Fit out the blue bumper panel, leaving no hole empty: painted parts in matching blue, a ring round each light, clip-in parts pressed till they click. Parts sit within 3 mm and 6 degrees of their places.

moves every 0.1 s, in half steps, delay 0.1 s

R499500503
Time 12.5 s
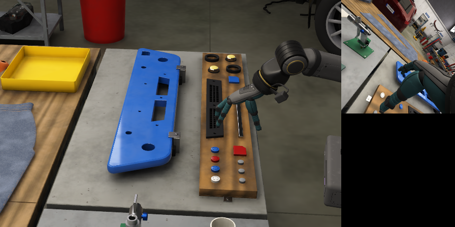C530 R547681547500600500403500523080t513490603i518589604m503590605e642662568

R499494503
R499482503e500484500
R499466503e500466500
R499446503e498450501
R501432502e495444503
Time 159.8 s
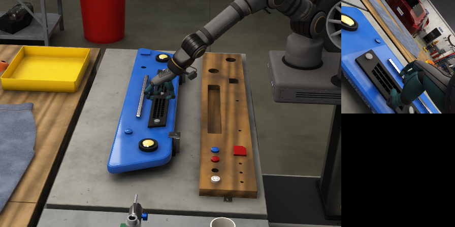C530 R499724652500600502400500490023t513514591i513564591m505537562e585643692

R601506387497472499500t501504499i501494499m500500499
R601506387497472499500t501514496i502487495m500500498
R602506389497472499500t500499500i500502501m500500501
R602504389499472498500m500500501
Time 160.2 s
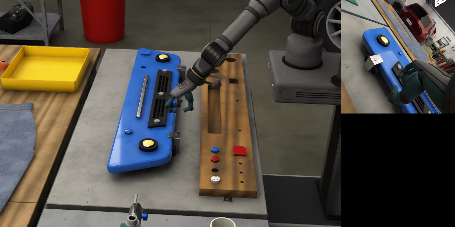C530 R515726634500600501403500475008t514524589i515553588m505537561e593641686

R602508389499472498500
R598512391499472498500
R588524401498476501500
R576534417498482501500
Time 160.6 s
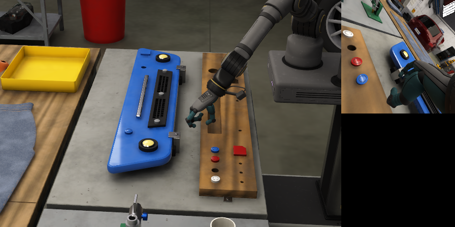C530 R531727616500600500408500461020t513516590i514562592m505537562e599642681

R553542442
R532544467
R513532486
hold
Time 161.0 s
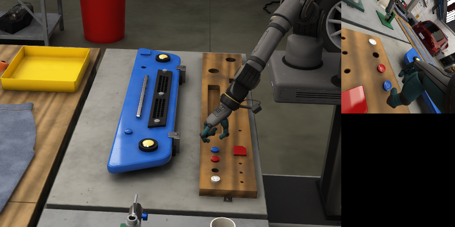C530 R539733607500600500411500455021t513516590i514562592m505537562e603646676

hold
hold
hold
R501506502499498498500
R501516502
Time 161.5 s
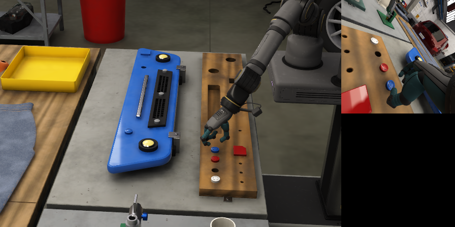C530 R539735607500600500411500455021t513516590i514562592m505537562e603648675

R500528504
R500536504
R499530503
R501522502
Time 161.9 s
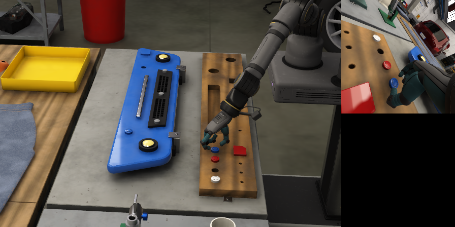C530 R540739607500600500411500455021t513516590i514562592m505537562e602649674

hold
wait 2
R499500503t501503500i500497500
Rt501505500i500495500
hold
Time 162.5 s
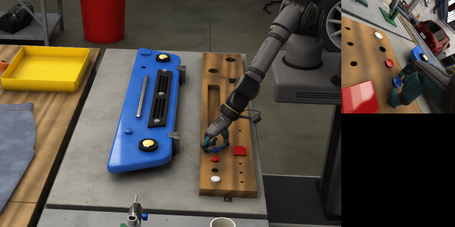C530 R540741607500600499411500455020t513517590i514562592m505537562e602651673

Ri500495500
Rt500502500i501495500
Rt500502500i501495500
Rt500499500i500499500
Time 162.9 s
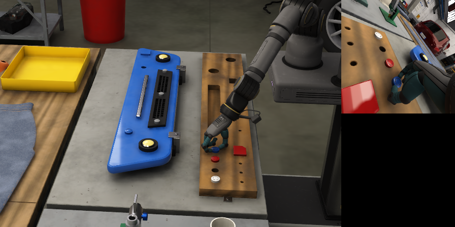C530 R540741607500600499411500455013t514521590i514556592m505537562e602651673

Rt500501499i500498499m500500498
Rt500503499i500497498m500500497
R498490501t500503499
R498476501t501504499i501495499m500500497
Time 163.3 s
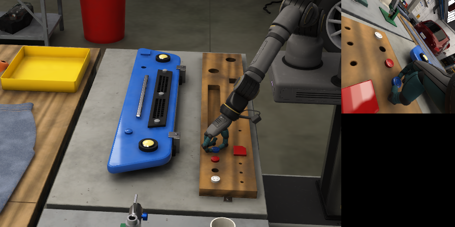C530 R540741607500600500411500455012t514521590i514555592m505537561e602651673

R499452503
R497430506t500504499m500500497
R488412529i501495498
R474406554
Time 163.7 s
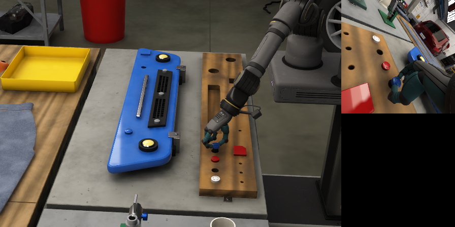C530 R540736607500600499411500455011t515522590i515555592m505537557e602648675

R460424587m500500498
R450450610
R443476628502500499500
R440490634m500501498
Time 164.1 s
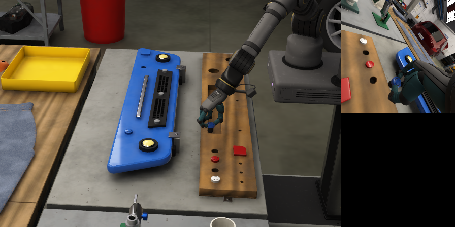C530 R536724615500600499411500454011t514522591i515555592m505537555e601637684

R438496635
R438498635
R438500635
R440500634
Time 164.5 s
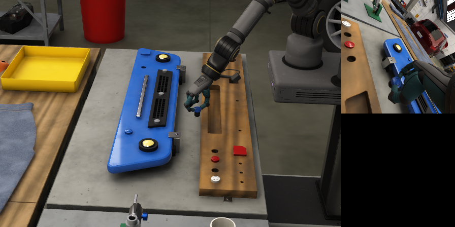C530 R525722638500600500411500454011t514522591i515555592m505538553e596631695

R440500634
R438498635
R438498635
R439498637
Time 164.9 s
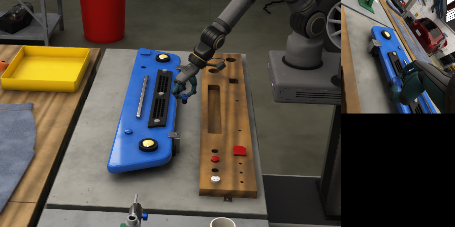C530 R515723659500600500411500454011t514522591i515555592m505538553e590629708

R439500637
R439500637
R437500638
R439498637
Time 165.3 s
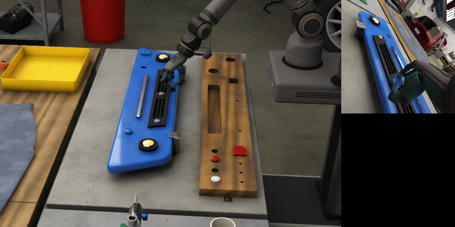C530 R506723680500600500411501454011t514522591i515555592m505538553e585630723

R439498637
R439498637
R438500635e483550593
R438500635
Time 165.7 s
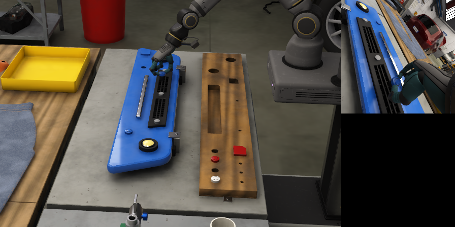C530 R496723701501600500411501454011t514522591i515555592m505538553e581635738

R438500635
R440500634499502503500
R447506621
R455514603
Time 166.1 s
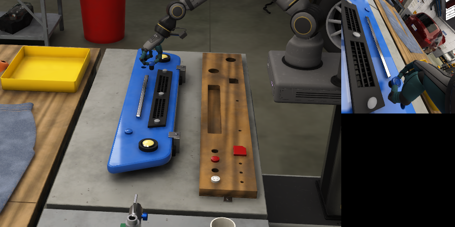C530 R486723722500600500411500454011t514522591i515555592m505538553e578644751

R469522573
R481526544
R491520521
R496512509
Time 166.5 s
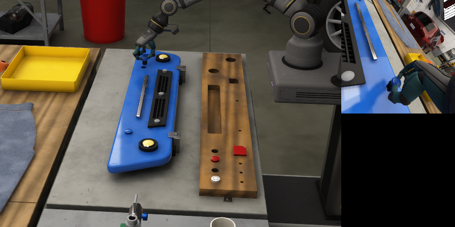C530 R480725736500600499411499455011t514522591i515555592m505538553e576652757

hold
hold
hold
R502502499
R501506497
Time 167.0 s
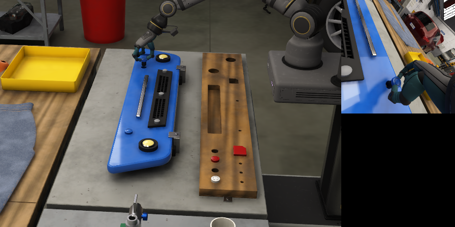C530 R479727737499600500411499455011t514522591i515555592m505538553e575654757

R499510498
R499516498
R500520500
R500522500
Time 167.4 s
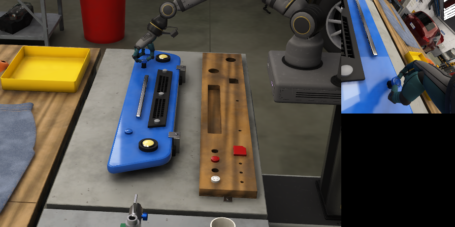C530 R479728737500600500411499455011t514522591i515555592m505538553e575655757

R500524500
R499524498
R499518498
Rt501504498
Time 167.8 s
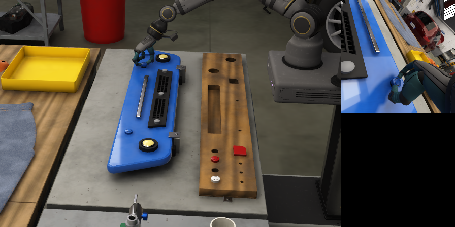C530 R479732736500600500411499455011t514522591i515555592m505538553e574656757

hold
hold
hold
hold
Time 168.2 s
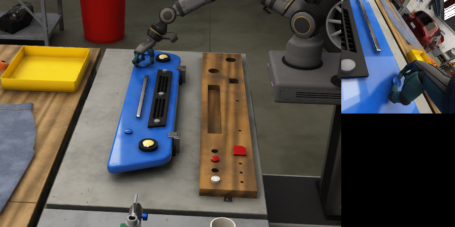C530 R479733736499600500411499455011t515522590i515555592m505538553e574657757

Rt500502499i500497499
R500498500t500500501i500499500
R500496500t500499500i500501500
R500494500t500498500i500502500
R500486500t500497500i500502500
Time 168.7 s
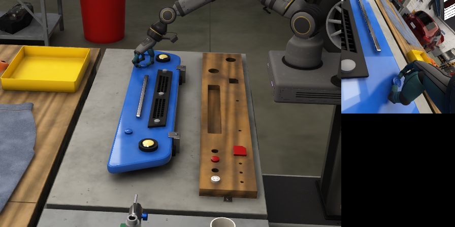C530 R479733736500600500411499455012t515522591i515556592m505538553e574657757

R497478499t500497500i500503500
R488478495i500503500m500500501
R478484489t499499499m500499505
R476496488i499501499m500500505
